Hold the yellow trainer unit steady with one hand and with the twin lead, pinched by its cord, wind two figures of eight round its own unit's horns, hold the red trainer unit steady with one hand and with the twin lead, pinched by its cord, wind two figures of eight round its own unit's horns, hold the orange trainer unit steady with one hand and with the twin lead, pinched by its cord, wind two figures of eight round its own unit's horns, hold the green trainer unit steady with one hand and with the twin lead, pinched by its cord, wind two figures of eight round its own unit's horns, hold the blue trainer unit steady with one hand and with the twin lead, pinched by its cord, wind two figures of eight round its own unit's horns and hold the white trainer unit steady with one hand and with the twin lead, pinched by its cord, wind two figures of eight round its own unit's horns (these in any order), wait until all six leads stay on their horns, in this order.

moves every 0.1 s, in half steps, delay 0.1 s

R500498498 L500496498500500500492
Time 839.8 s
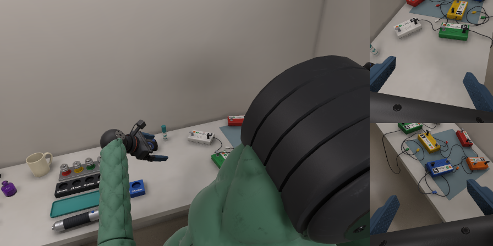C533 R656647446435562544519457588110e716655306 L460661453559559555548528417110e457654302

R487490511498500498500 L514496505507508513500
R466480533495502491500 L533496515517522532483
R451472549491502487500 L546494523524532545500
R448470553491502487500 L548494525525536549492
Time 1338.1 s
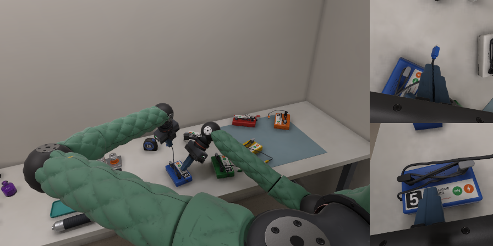C533 R479705465437571469455500590000e601700397 L466687488502596529571478567000e414601361

R556414524 L519530506
R569416529 L533516495
R575428534500500500500 L545510493504502502500
R579446538 L557506490506504505500e516508524
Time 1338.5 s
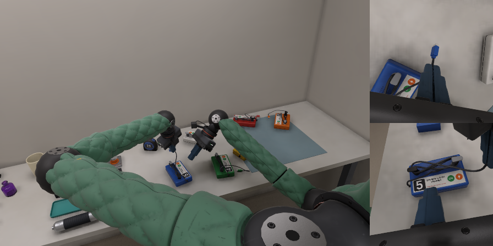C533 R490691471437572469456500590000e607698402 L469696490505596528568476569000e416606364

R584452543 L568504487506504505500e517508526
R586458543e544482539 L577506478506504505500e516508524
R582458541e565474555 L580510466506504505500
R567466531e561474550 L577516454508504505500
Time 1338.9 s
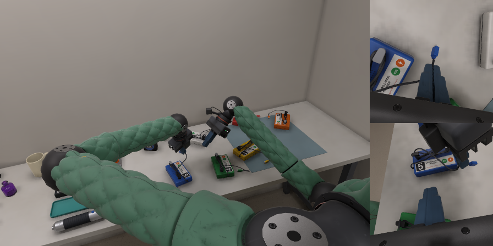C533 R507681479437572469456500590000e616696409 L483698487503595532571476566000e418606367

R554472524e554474546 L574522443508504505500
R539480516e546476539 L562524444506504505500
R529484513e533480532 L547520457504502504526
R517490508 L527510477
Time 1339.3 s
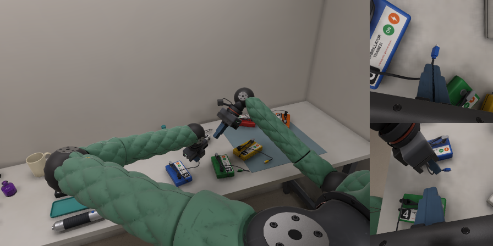C533 R518676484438572469456500590000e629692417 L496702478501593536573475564000e418609367

L511502491
hold
hold
hold
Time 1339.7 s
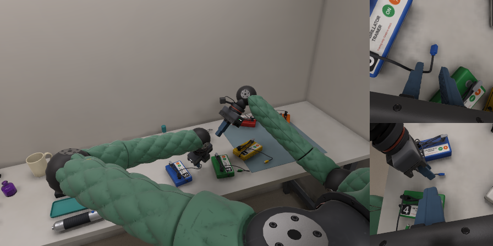C533 R520674486438572469456500590000e631691419 L500704474500593537574475563026e418610367

hold
hold
hold
hold
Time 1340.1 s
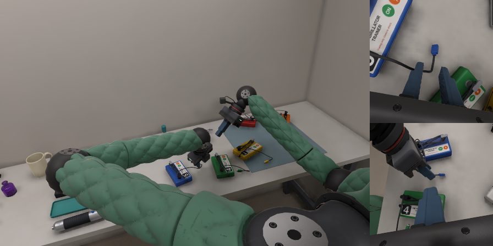C533 R521674486438572469456500590000e631691419 L500704474500593537574475563026e418610367

hold
hold
hold
hold
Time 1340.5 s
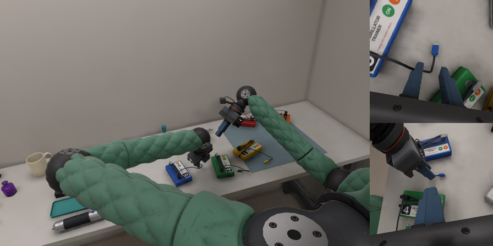C533 R520674486438572469456500590000e631691419 L500704474500593537574475563026e418610367

hold
hold
hold
hold
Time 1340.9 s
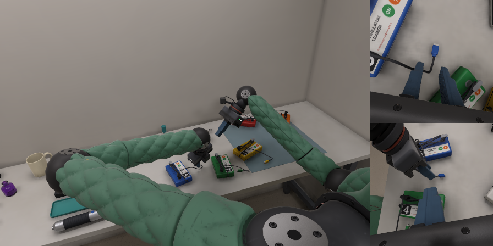C533 R520674486438572469456500590000e631691419 L500704474500593537574475563026e418610367

hold
hold
hold
hold
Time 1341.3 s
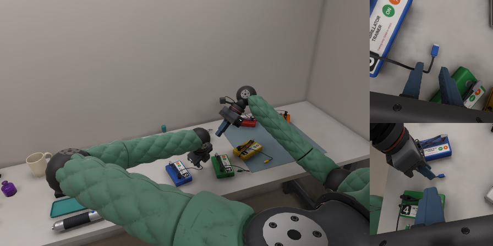C533 R520674486438572469456500590000e631691419 L500704474500593537574475563026e418610367

hold
hold
hold
hold
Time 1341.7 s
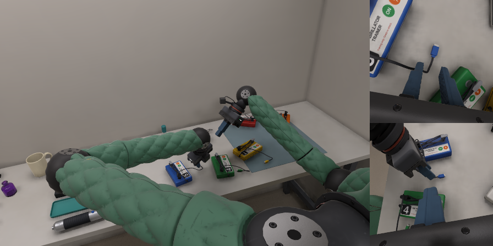C533 R520674486438572469456500590000e631691419 L500704474500593537574475563026e418610367

hold
hold
hold
hold
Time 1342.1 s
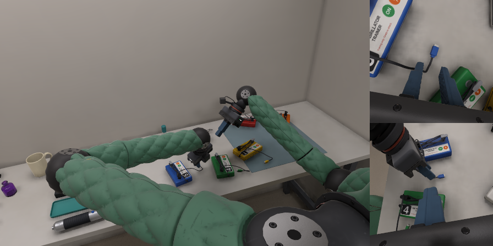C533 R520674486438572469456500590000e631691419 L500704474500593537574475563026e418610367

hold
hold
hold
hold
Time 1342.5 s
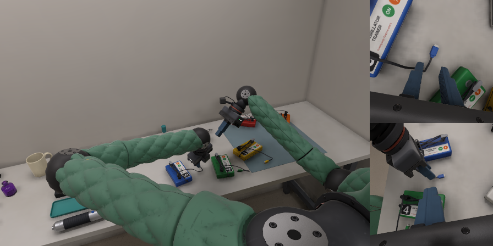C533 R520674486438572469456500590000e631691419 L500704474500593537574475563026e418610367

hold
hold
hold
R530504477505512490510 L494462495
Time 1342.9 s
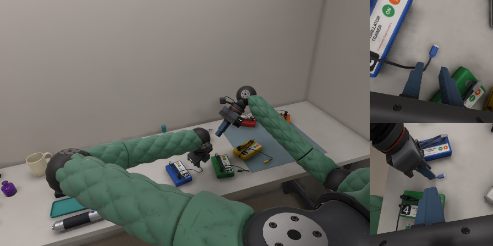C533 R520674486438572469456500590000e631691419 L500704474500593537574475563026e418610367

R559512458508524481512 L486428495500500500507
R574518447510528477500 L477414494500504504500
R574526445510530477508 L466426495499508508534
R572548449512530479500 L444454496498514516500e489466487
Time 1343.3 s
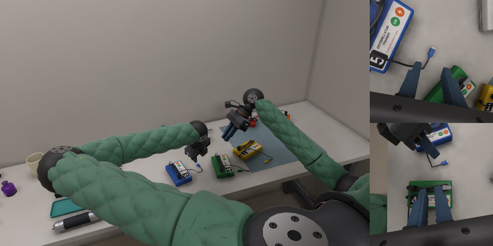C533 R530677479443580481468500595012e641696414 L497693473499593537575476562033e416604364

R569564453512530479505 L422480500498520522532e491474487
R565570456512528481500 L413496501495524526500e493480489
R559566458512526485503e560528444 L416500499493524525521
R550558465509522489500 L430500499496520522500
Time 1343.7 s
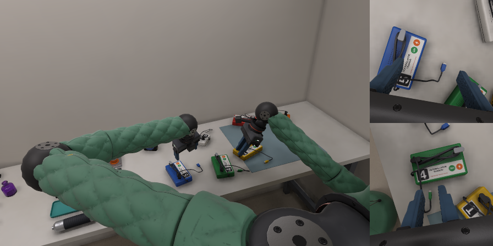C533 R544689469453588500489494599023e656705403 L482687473491593536585488552086e412597359

R539538474507516493500 L448496501496516518500
R524524482504510496500 L470500499
hold
hold
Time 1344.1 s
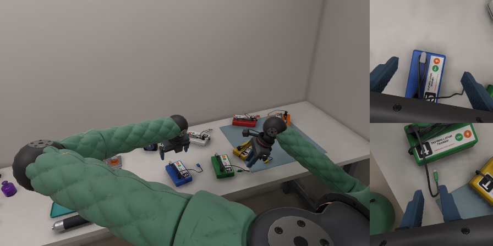C533 R552699463459591510502489599026e664710393 L470688474484592535591500542102e411594357

hold
hold
hold
hold
L502496496
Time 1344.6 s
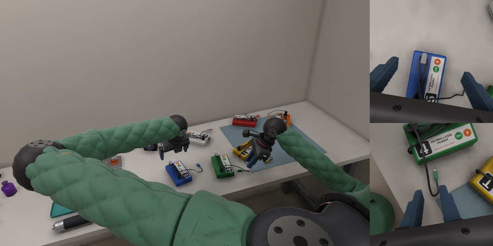C533 R552699463459591511502489599026e665710393 L470688474484592535591500542102e411594357

hold
L502496498
hold
hold
R488522499496508502496
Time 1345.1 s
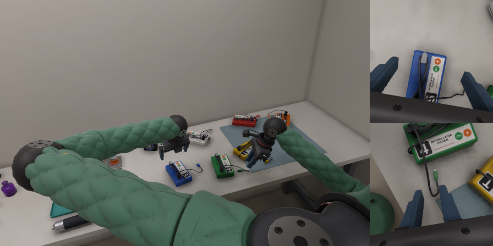C533 R552699463459591510502489599026e665710393 L470688474484592535591500542102e411594356

R474544499494514501500
R472548499494512501500
R480536502
R492518501
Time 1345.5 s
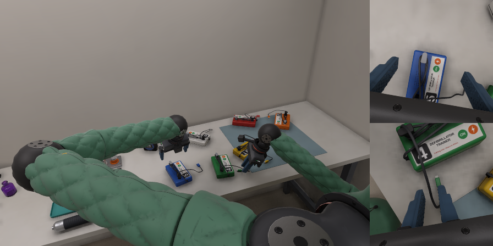C533 R547706463459591510509493599022e660712389 L470688474484592535591500542102e411594356

hold
R502498498
R502498498500500500478
hold
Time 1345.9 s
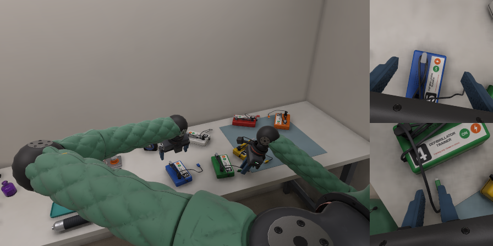C533 R546709464459591510509493599022e660713389 L470688474484592535591500542102e411594356

hold
hold
hold
hold
R496492516502490500500e497484530
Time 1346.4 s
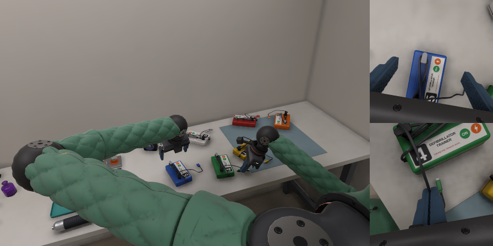C533 R546709464459591510509493599001e660713389 L470688474484592535591500542102e411594356

R490488535504480498500
R489490545506474499500
R490498543506474501500
R488504543506474501500
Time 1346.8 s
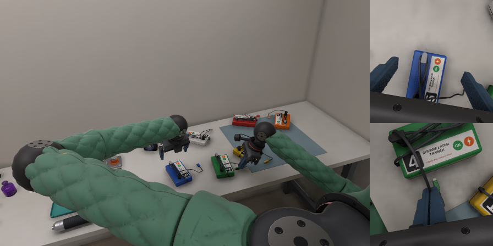C533 R544708469459591507497491600001e659709396 L470688474484592535591500542102e411594356

R488508539506476501500
R494506523504484500500
hold
R502496498
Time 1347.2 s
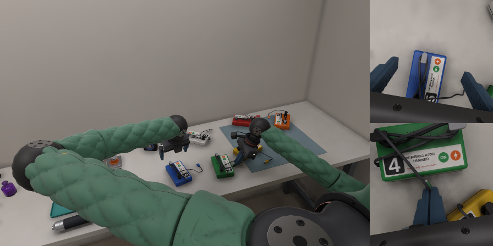C533 R542710477458591504482487598001e658705402 L470688474484592535591500542102e411594356

hold
R500496500
R499490506502496500500
R499484514502490500500
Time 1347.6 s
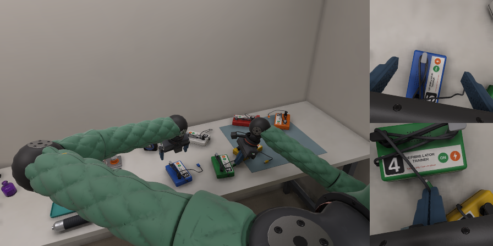C533 R541709478458591504481487597001e658704402 L470688474484592535591500542102e411594356

R498486520504486500500
R496492520504484500500
R496504518504484500500
R499510514504486500500
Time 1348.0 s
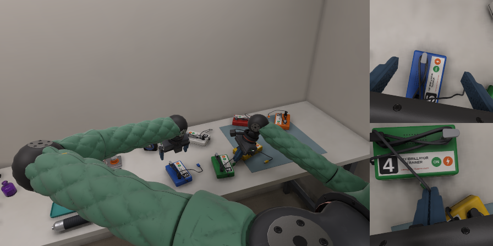C533 R540708481458591502472485595001e657702406 L470688474484592535591500542102e411594356

R501508508502490500500
hold
R502498500
hold
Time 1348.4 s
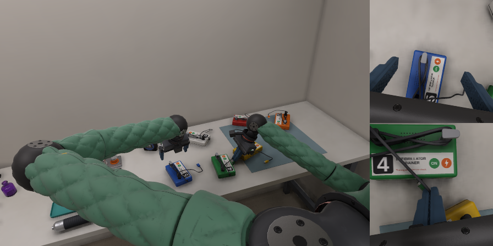C533 R540710483458591500465484592001e657700408 L470688474484592535591500542102e411594356

hold
R501498494
R499500490500500500519
R499500490
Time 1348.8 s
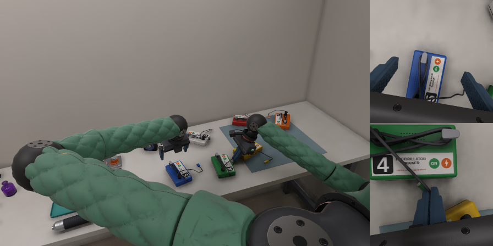C533 R540710483458591500465484592001e657701408 L470688474484592535591500542102e411594356

hold
hold
R504494498
R510478499e501490514
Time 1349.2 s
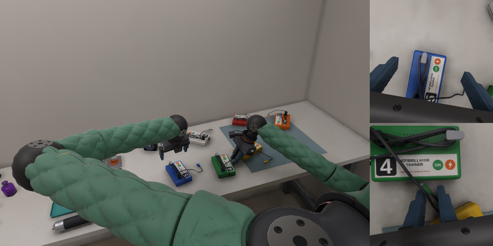C533 R539710482458591500465484592020e657701407 L470688474484592535591500542102e411594356

R516460500502500500500
R516440498508494505500
R511430493513488507500
R503424494519486510500
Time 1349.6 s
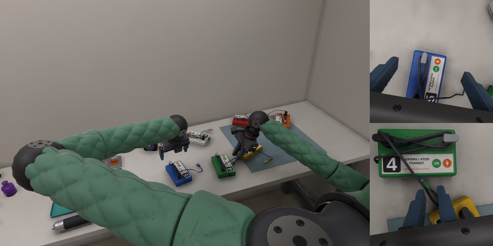C533 R541703482457590502464481591020e659699409 L470688474484592535591500542102e411594356

R499430494519486510500
R498454496511490507500
hold
hold
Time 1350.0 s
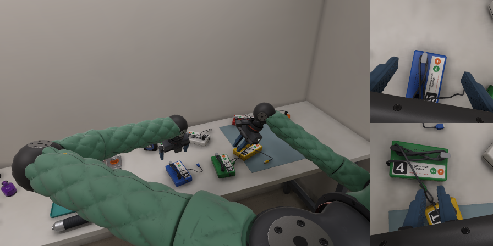C533 R542691481451587508458469585020e662697411 L470688474484592535591500542102e411594356

hold
hold
hold
hold
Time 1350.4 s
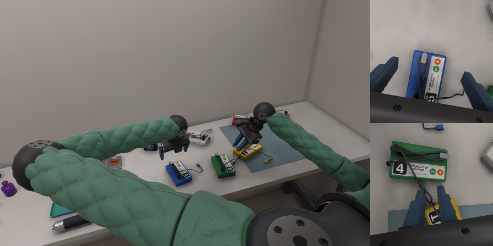C533 R541690481451587508457468585020e662697411 L470688474484592535591500542102e411594356

hold
hold
hold
hold
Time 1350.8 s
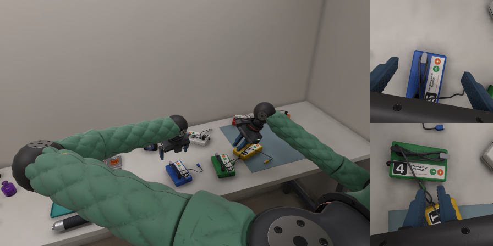C533 R541690481451587508457468585020e662697411 L470688474484592535591500542102e411594356

hold
hold
hold
hold
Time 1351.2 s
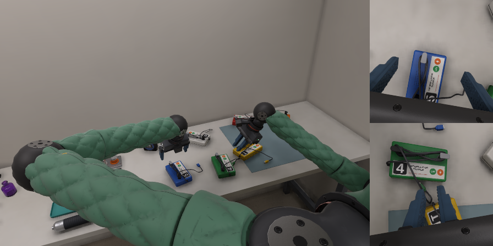C533 R541690481451587508457469585020e662697411 L470688474484592535591500542102e411594356

hold
hold
hold
hold
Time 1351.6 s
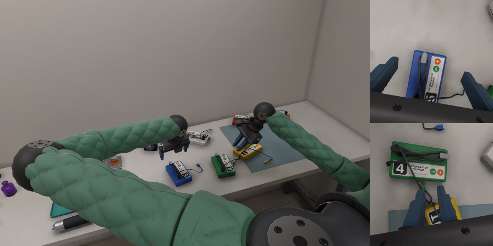C533 R541690481451587508457468585020e662697411 L470688474484592535591500542102e411594356

hold
R504500498502498498500
R510514501503492488500
R516530506504488478500
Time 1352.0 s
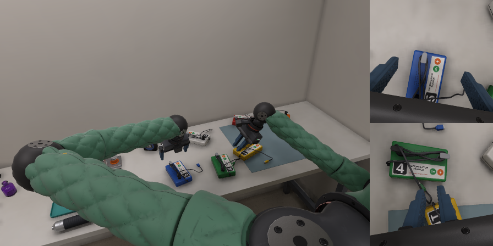C533 R541690481451587508457468584020e662697411 L470688474484592535591500542102e411594356

R519540508503484472500
R519544508503484472500
R513548507502486476500e493476525
R506554505500488482500e490486515
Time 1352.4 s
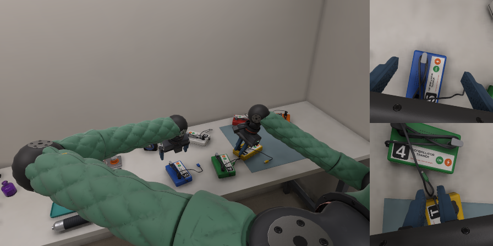C533 R545698483467594506443475579020e662693417 L470688474484592535591500542102e411594356

R500550502e485496505
R494540499500498498500
R496522498
hold
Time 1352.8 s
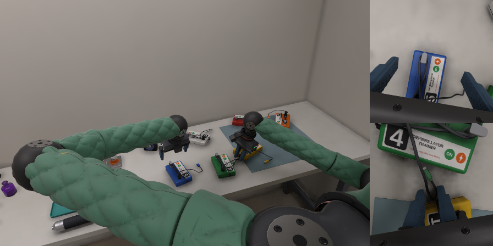C533 R544709484474597504437480575020e662692417 L470688474484592535591500542102e411594356

hold
R502496500500500500480
hold
hold
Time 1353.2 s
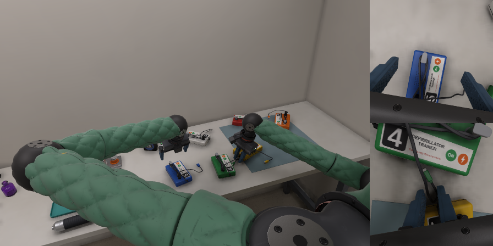C533 R544710484475597504437480575019e662692417 L470688474484592535591500542102e411594356

hold
hold
hold
R495494510502488500500
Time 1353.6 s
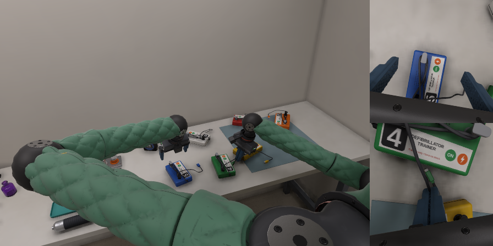C533 R544710484475597504437480575001e662692417 L470688474484592535591500542102e411594356

R490492521504476500500
R483492526506470501500
R481494524506470499500
R477496524506470499500
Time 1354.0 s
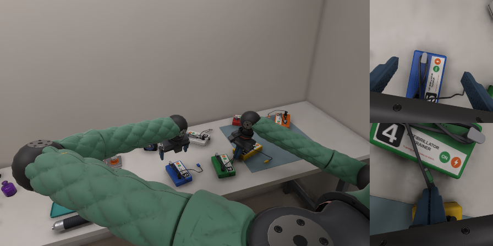C533 R542710487474597503427479565001e660689421 L470688474484592535591500542102e411594356

R478498522506474501500
R487498513504484500500
hold
hold
